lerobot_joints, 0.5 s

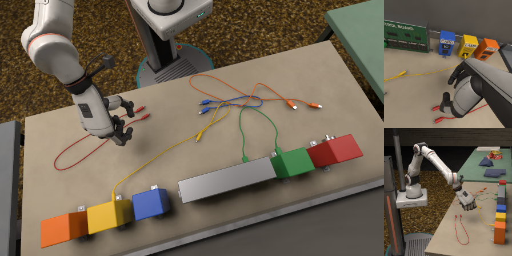R joints 55 26 94 15 52 -38, 500 -428 926, 1 40 -92, 73 -63 -27, 15, tips 24 41 155, 24 93 156, 9 62 105, -14 57 94, -31 56 85. Torso joints 479. Base. Camera 815 -380 1510, -29 16 -94, 60 80 -4
{"j1.pos": 54.8, "j2.pos": 26.1, "j3.pos": 94.5, "j4.pos": 14.9, "j5.pos": 51.5, "j6.pos": -37.5, "grip.pos": 11, "thumb_x.pos": 24.2, "thumb_y.pos": 41.2, "thumb_z.pos": 154.8, "index_x.pos": 24.3, "index_y.pos": 92.7, "index_z.pos": 156.4, "middle_x.pos": 8.9, "middle_y.pos": 61.6, "middle_z.pos": 105.3, "ring_x.pos": -14.2, "ring_y.pos": 57.0, "ring_z.pos": 93.8, "little_x.pos": -30.6, "little_y.pos": 55.6, "little_z.pos": 84.8, "t1.pos": 479.0, "forward.pos": 0.0, "left.pos": 0.0, "turn_left.pos": 0.0}

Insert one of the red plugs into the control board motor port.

{"j1.pos": 63.7, "j2.pos": 34.1, "j3.pos": 89.4, "j4.pos": 25.7, "j5.pos": 68.5, "j6.pos": -75.6, "grip.pos": 11, "thumb_x.pos": 23.9, "thumb_y.pos": 40.7, "thumb_z.pos": 154.4, "index_x.pos": 24.3, "index_y.pos": 92.7, "index_z.pos": 156.1, "middle_x.pos": 8.7, "middle_y.pos": 61.8, "middle_z.pos": 106.0, "ring_x.pos": -14.2, "ring_y.pos": 57.0, "ring_z.pos": 93.9, "little_x.pos": -30.4, "little_y.pos": 56.1, "little_z.pos": 84.5, "t1.pos": 479.0, "forward.pos": 0.0, "left.pos": 0.2, "turn_left.pos": 0.0}
